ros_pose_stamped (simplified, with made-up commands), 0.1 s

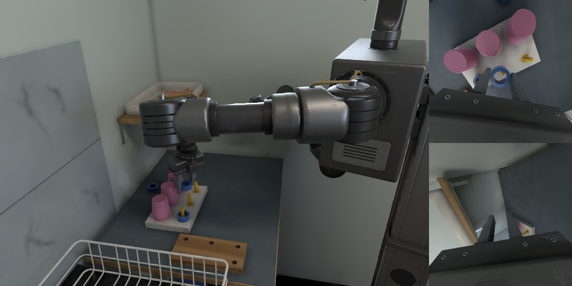R 522 -156 1064, 82 27 -50, -47 -15 -87, 25. L 554 194 951, 18 -6 -98, -36 -93 -1, 41. Base. Camera -3 888 1531, 48 -76 -44, -86 -52 -3
right_pose: {position: {x: 0.5221, y: -0.1559, z: 1.0642}, orientation: {x: -0.700, y: 0.508, z: -0.294, w: 0.405}}
right_gripper: {position: 0.0251}
left_pose: {position: {x: 0.5544, y: 0.1940, z: 0.9511}, orientation: {x: 0.978, y: -0.184, z: 0.095, w: 0.014}}
left_gripper: {position: 0.0411}
base: {forward: 0.0000, left: 0.0000, turn_left: 0.000}

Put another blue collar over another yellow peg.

right_pose: {position: {x: 0.5219, y: -0.1555, z: 1.0644}, orientation: {x: -0.700, y: 0.508, z: -0.294, w: 0.405}}
left_pose: {position: {x: 0.5467, y: 0.1852, z: 0.9320}, orientation: {x: 0.977, y: -0.191, z: 0.095, w: 0.015}}
left_gripper: {position: 0.0365}
base: {forward: 0.0001, left: 0.0000, turn_left: 0.000}
